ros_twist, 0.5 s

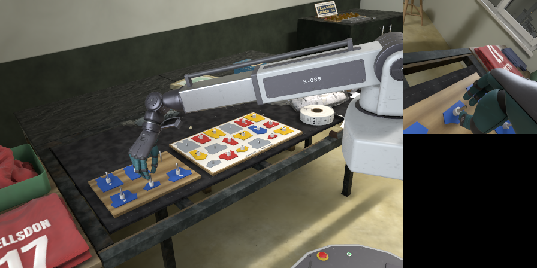R 711 227 64, -1 0 -100, 8 100 0, 20, tips 15 30 122, 23 67 123, 6 64 123, -8 31 79, -18 32 71. Base. Camera 84 985 662, 43 -79 -44, -89 -45 -8

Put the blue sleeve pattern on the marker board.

twist: {linear: {x: -0.001, y: -0.002, z: -0.059}, angular: {x: 0.00, y: 0.00, z: 0.00}}
gripper: {position: 0.008}
thumb: {thumb_x: 0.000, thumb_y: 0.010, thumb_z: 0.000}
index: {index_x: 0.000, index_y: -0.005, index_z: 0.000}
middle: {middle_x: -0.001, middle_y: -0.011, middle_z: 0.000}
ring: {ring_x: 0.000, ring_y: 0.000, ring_z: 0.000}
little: {little_x: 0.000, little_y: 0.000, little_z: 0.000}
cmd_vel: {linear: {x: 0.000, y: 0.000}, angular: {z: 0.000}}
